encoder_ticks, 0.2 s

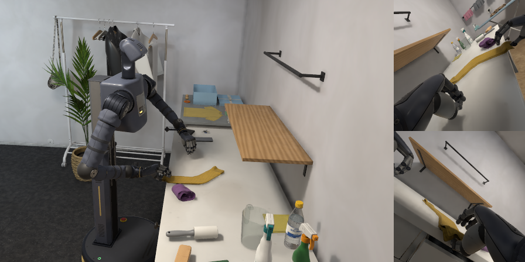R joints -20 28 -64 101 -111 -62 114, 283 -65 125, 80 14 -59, 58 10 81, 37, tips 15 22 124, 21 72 125, 4 75 125, -13 73 122, -27 76 109. L joints -33 64 -11 115 -54 15 93, 350 240 156, 26 -29 -92, -63 68 -39, 0, tips 11 -43 120, 21 -49 125, 4 -51 126, -13 -51 122, -27 -53 109. Torso joints 751. Base. Camera 683 -1699 1042, -14 93 -35, 98 17 6
1819,2365,1322,3198,789,1340,3350,37,15,22,124,21,72,125,4,75,125,-13,73,122,-27,76,109,1673,2781,1922,3352,1438,2220,3104,0,11,-43,120,21,-49,125,4,-51,126,-13,-51,122,-27,-53,109,751,0,0,2048

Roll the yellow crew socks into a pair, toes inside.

1818,2366,1322,3201,789,1341,3348,33,15,24,124,21,68,125,4,70,125,-13,68,122,-27,72,109,1676,2780,1920,3352,1437,2221,3104,0,10,-43,121,21,-47,124,4,-50,126,-13,-51,122,-27,-53,109,751,0,0,2048
